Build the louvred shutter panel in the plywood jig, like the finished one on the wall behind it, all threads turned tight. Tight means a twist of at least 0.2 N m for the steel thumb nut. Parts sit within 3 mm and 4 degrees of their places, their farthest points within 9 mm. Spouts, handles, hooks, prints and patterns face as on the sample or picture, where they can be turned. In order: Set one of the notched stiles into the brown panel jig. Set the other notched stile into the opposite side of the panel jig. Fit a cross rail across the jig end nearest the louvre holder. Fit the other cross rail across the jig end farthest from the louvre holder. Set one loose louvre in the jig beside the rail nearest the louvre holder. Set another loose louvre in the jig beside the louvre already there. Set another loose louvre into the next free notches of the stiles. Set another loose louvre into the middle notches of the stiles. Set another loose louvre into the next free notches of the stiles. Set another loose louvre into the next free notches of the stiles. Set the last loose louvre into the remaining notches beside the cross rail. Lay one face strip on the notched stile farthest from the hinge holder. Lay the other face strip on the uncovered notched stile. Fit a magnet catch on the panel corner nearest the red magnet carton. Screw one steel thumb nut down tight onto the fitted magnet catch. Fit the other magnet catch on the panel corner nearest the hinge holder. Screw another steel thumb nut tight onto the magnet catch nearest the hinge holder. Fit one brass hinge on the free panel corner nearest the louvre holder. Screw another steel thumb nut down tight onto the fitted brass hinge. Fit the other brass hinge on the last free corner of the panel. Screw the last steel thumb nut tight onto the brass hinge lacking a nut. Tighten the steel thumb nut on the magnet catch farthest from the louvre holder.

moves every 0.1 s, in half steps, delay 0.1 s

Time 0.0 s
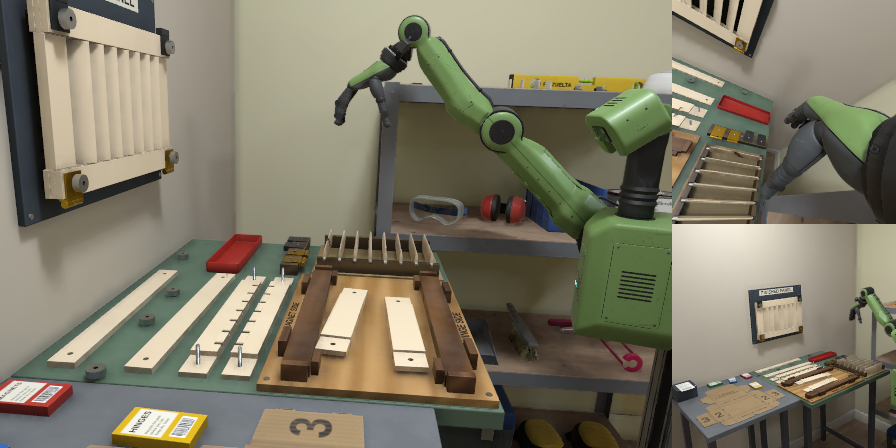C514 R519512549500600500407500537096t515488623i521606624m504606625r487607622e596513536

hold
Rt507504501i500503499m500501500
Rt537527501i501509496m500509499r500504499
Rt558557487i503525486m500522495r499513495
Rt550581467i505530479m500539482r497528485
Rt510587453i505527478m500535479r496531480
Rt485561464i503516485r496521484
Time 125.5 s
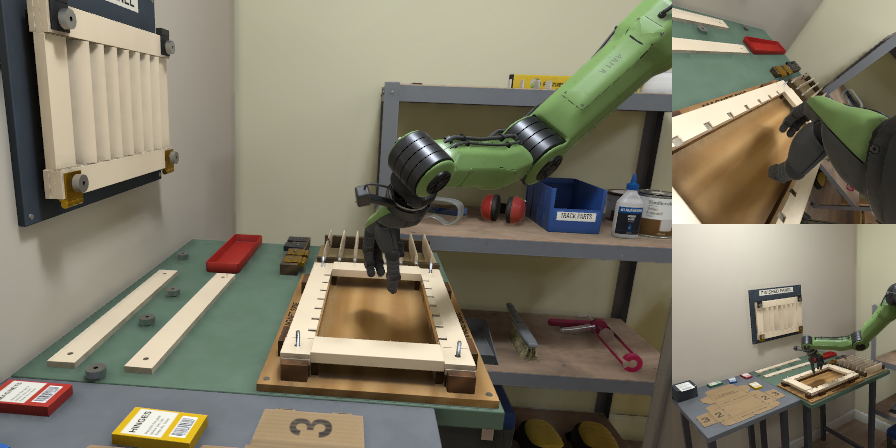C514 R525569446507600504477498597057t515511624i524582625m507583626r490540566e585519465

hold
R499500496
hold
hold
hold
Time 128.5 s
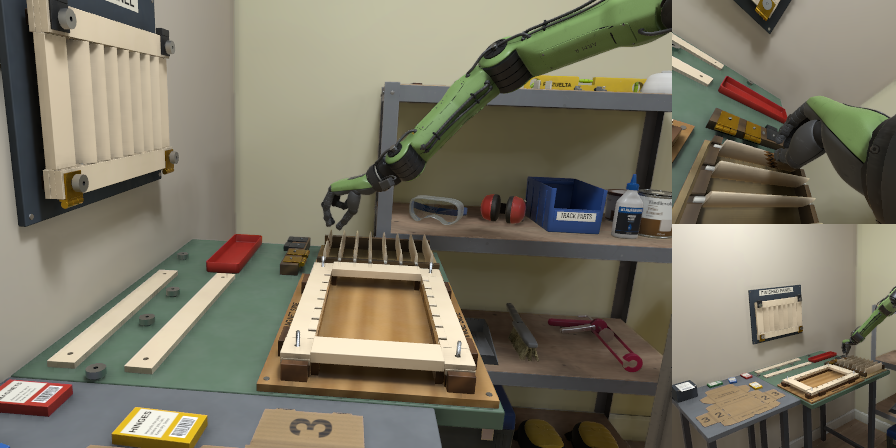C514 R506571541477596518411472536008t515536624i523558625m506558625r490540566e591480524

R510516514490468486500
R515516511490470491500
R516514509491474495500
R513508506492480498500
R510504501496490499500
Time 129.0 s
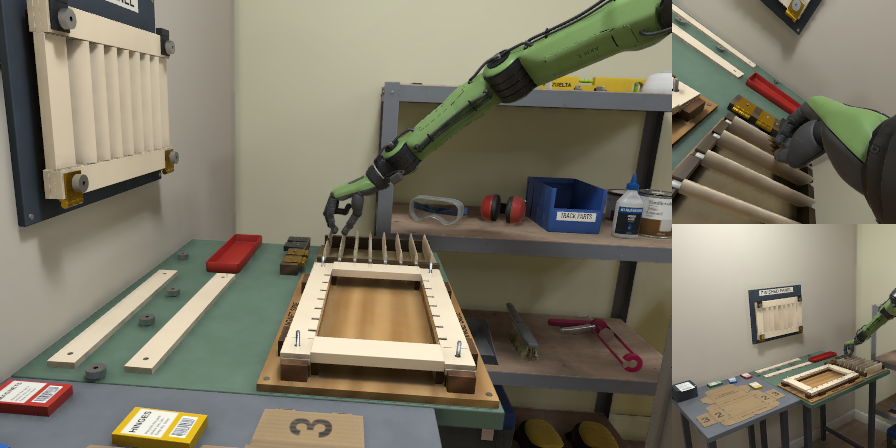C514 R509575544484599503402484512008t515536624i523558625m506558625r490540566e594486524

hold
R501500498
hold
R500502500
R503514499499500502500
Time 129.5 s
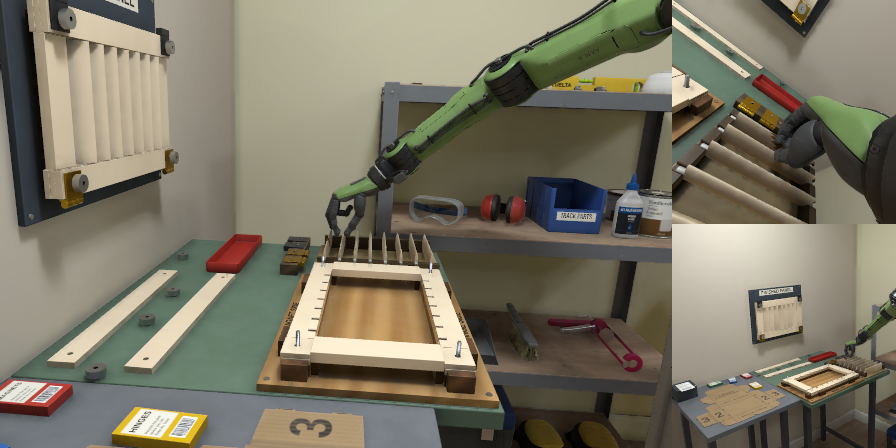C514 R510576544485599501401485507008t515536624i523558625m506558625r490540566e595487523

R505524497501500504500
R505526497501500504500
R503520499501500504500
R500512500
hold
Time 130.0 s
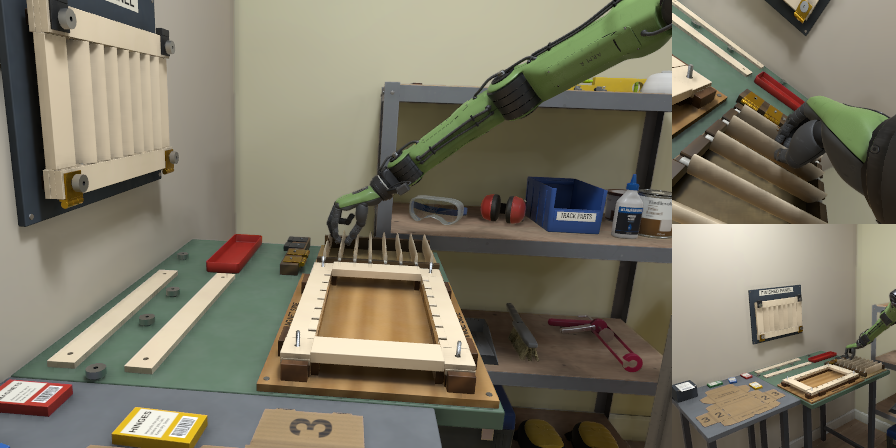C514 R511582544481598501402481507008t515536624i523558625m506558625r490540566e596494521

hold
hold
Rt500505500i500495500m500495500
hold
Rt500505500i500495500m500495500
Rt500504499i500498499m500498499
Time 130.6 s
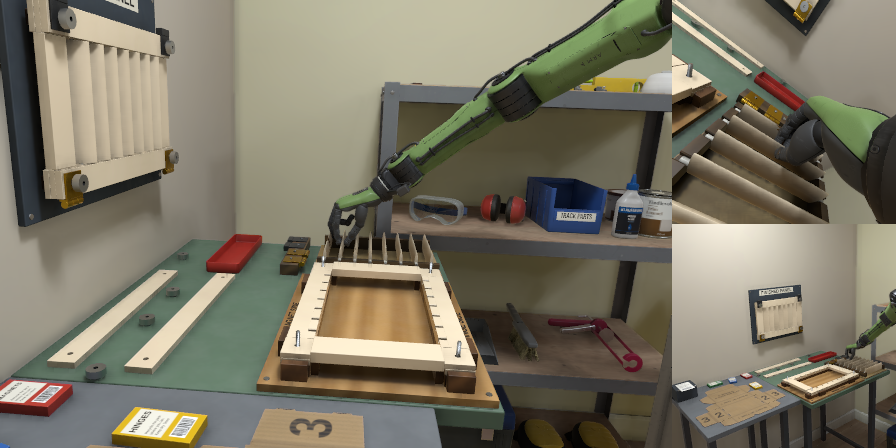C514 R511582544481598502402481507003t515537625i524555626m506555626r490540566e596495520

Rt501512496i499495498m500495497r500500498
Rt502519492i498492496m499492495r500500497
Rt502520491i498491496m499491495
Rt502520492i498490496m499490495r500500497
Rr500500497
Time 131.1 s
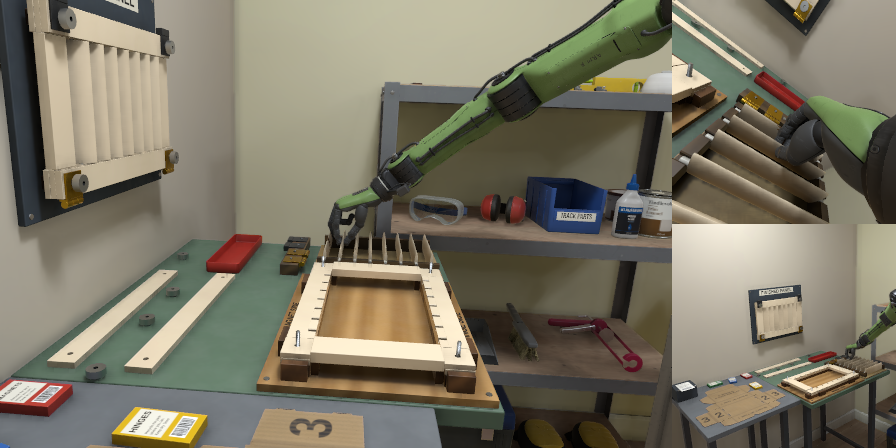C514 R511582544481598502402481507000t515539624i524555625m506555625r490540563e596495520

hold
Rr500500497
R501494498
R501482498r500501497e500482500
R500466500e501468498
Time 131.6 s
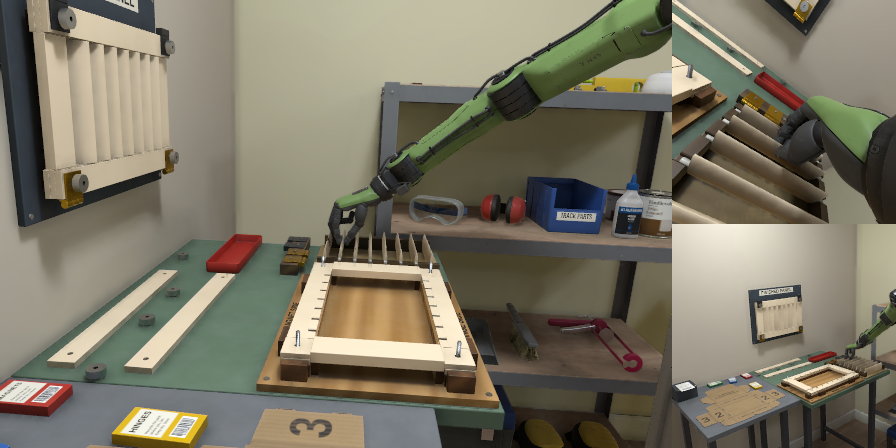C514 R511581544481598501402481507000t515539624i524554625m506554625r490540559e596494520

R503458499e501460498
R503462499i497490496r500501499e501464498
R503478499e501480498
hold
Rr500501499
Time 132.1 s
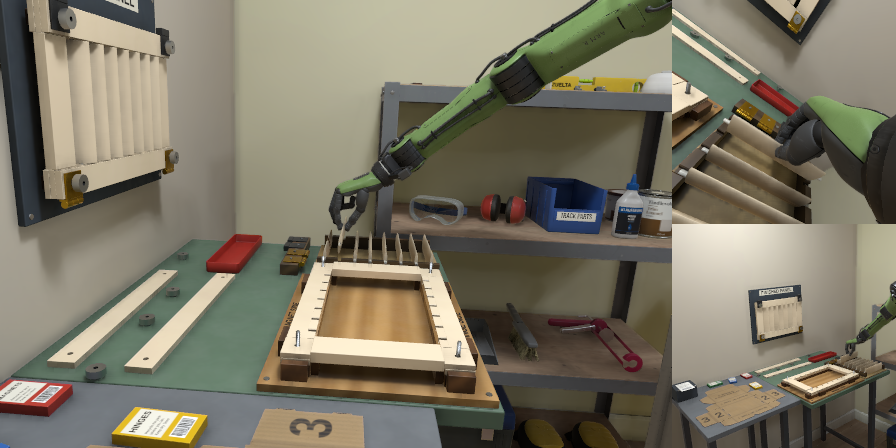C514 R511573544481598502402481507000t515539624i523555625m506554625r490542557e596486520

hold
hold
hold
R492484499503504499500
R484472497507510498500
R482472492508520501500
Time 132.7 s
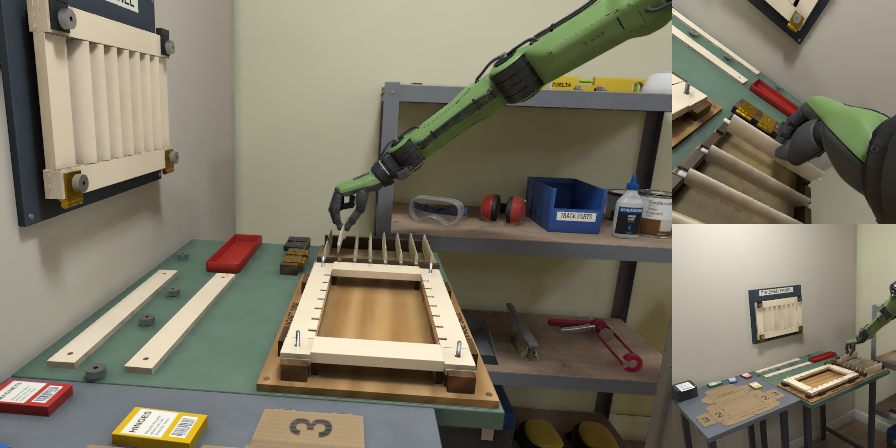C514 R510572544481598502402481508000t515539624i523555625m506554625r490543556e596484521

R486476485507530504500
R491478482508534509500
R495482484509532511500
R499484485510530514500
R504484482510532516500
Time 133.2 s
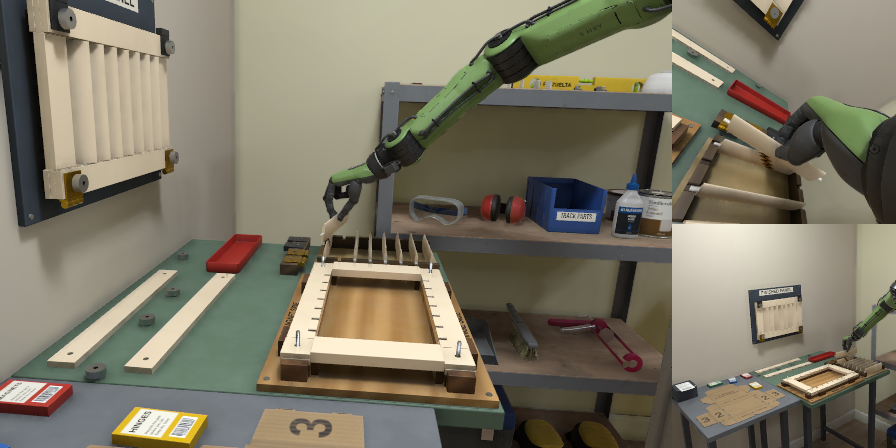C514 R507566541479597515408475531000t515539624i523555625m506554625r490543556e593475524

R509486478510532516500
R512488470507532517500
R517490455503532516500
R523494442500532515500
R527498435496532511500
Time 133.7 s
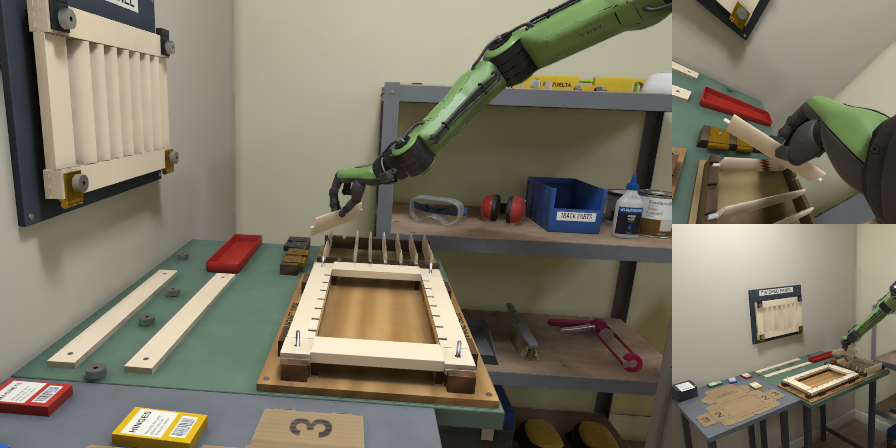C514 R509562534471591529426460554000t515539624i523555625m506554625r490543556e593478523

R526498433495534509500
R523498434494536504500
R523498436493534502500
R520498437491534501500
R520498439491534501500
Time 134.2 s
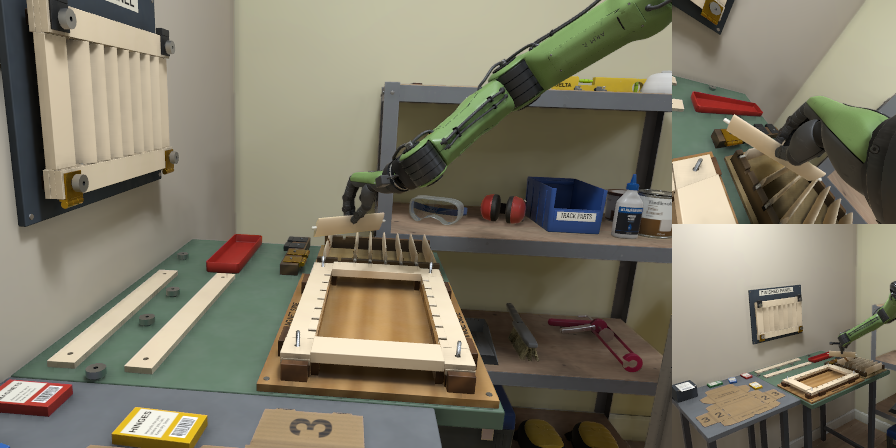C514 R515561516475591533450458576000t515539624i523555625m506554625r490543556e595491515

R519498441490534499500
R516498442490534497500
R513498441489534496500
R511502440489534496500
R511508445487532496500
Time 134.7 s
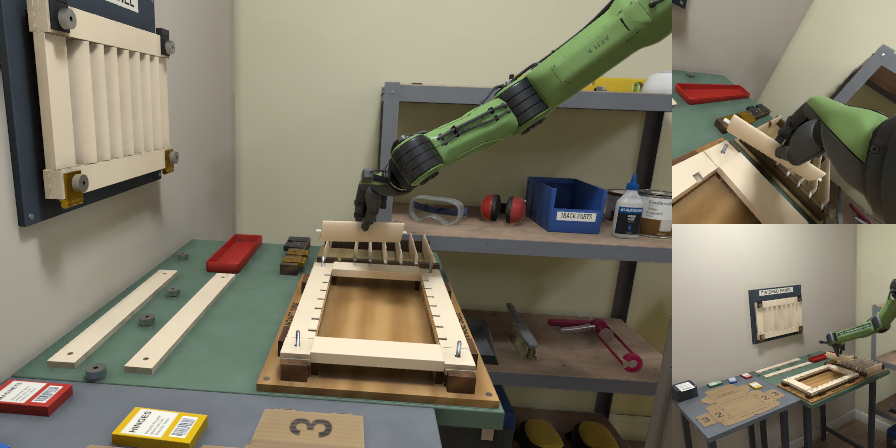C514 R520561500486594531477467592000t515539624i523555625m506554625r490543556e592502500

R513518447487532494500
R515534454488528492500
R517544461490522493500
R515542471491516495500
R511530480495512496500
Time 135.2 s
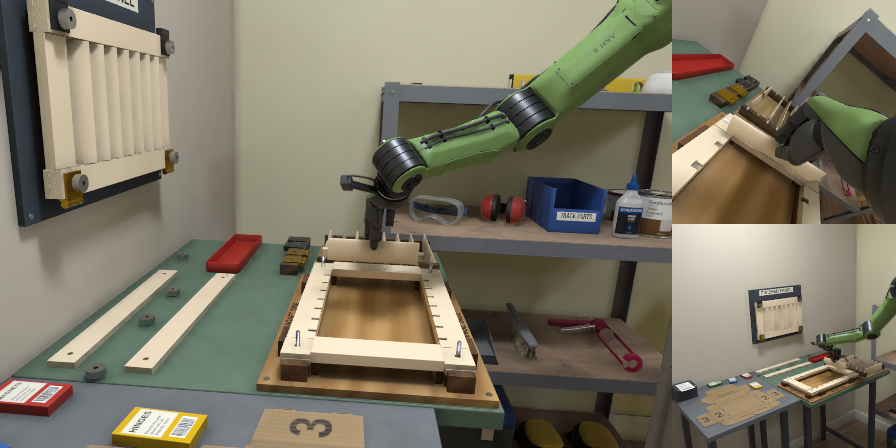C514 R524568486499598522502478598000t515539624i523555625m506554625r490543556e588508483

R507516492
hold
R500500500500500500500
hold
hold
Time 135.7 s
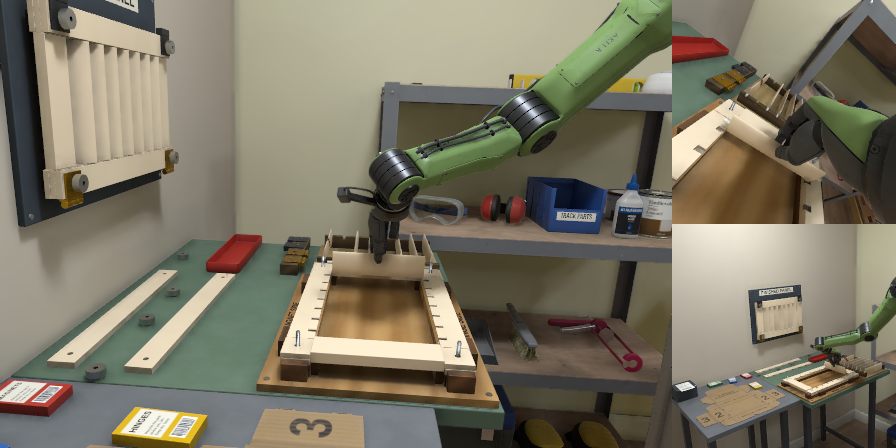C514 R526572483502598519507481598000t515539624i523555625m506554625r490543556e588508478

R499502502500498500500
R499506504
R498514506497498501500
R499522504
R500524500496498501500
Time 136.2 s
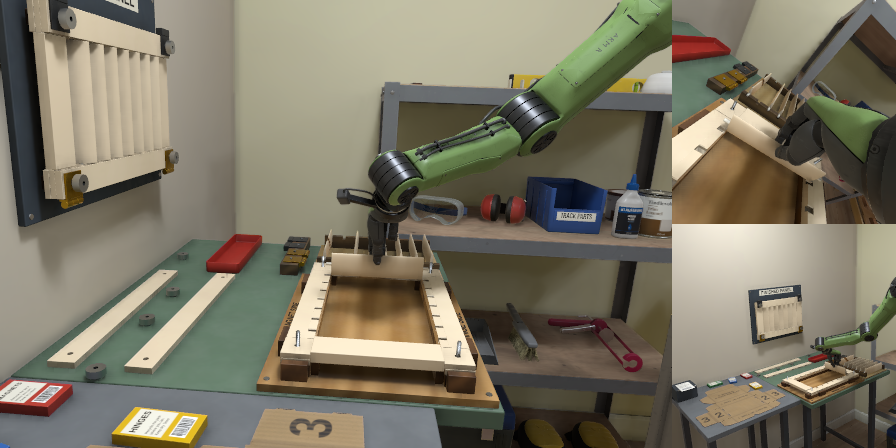C514 R525574484501598518506482598000t515539624i523555625m506554625r490543556e588509478

R500522500
R500516500497500501500
R500514500
R500510500498500499500
R500506500
